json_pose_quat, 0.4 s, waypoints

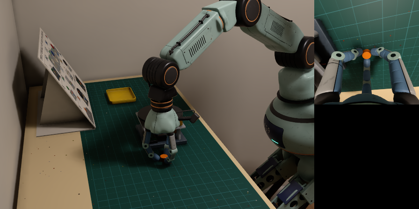R 537 297 14, 0 -1 -100, 65 76 -1, 22, tips 0 -20 146, 17 10 146, -15 9 146. Base. Camera 779 1306 621, -20 -90 -40, -97 23 -3
{"arm": {"position": [0.537, 0.297, 0.014], "rotation": [0.000, 0.345, 0.939, -0.004], "gripper": 0.022, "thumb": [0.000, -0.020, 0.146], "index": [0.017, 0.010, 0.146], "middle": [-0.015, 0.009, 0.146]}, "base": [0.000, 0.000, 0.000]}

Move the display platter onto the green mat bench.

{"arm": {"position": [0.537, 0.296, 0.018], "rotation": [0.000, 0.348, 0.937, -0.004], "gripper": 0.028, "thumb": [0.000, -0.023, 0.146], "index": [0.021, 0.012, 0.147], "middle": [-0.015, 0.010, 0.146]}}
